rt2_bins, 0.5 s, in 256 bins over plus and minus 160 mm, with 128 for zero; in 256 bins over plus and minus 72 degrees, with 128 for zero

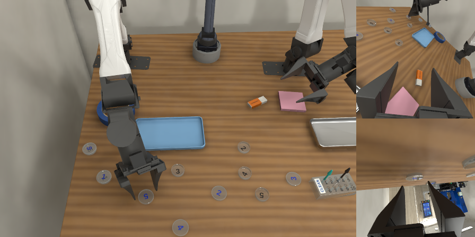R 559 -151 29, 63 34 -70, -48 88 -1, 53. L 272 230 116, 36 -83 -42, -81 -50 31, 75. Camera 862 -50 702, -62 -4 -78, -6 100 0

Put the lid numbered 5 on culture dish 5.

0 128 130 115 128 131 128 74 128 128 128 128 128 128 0
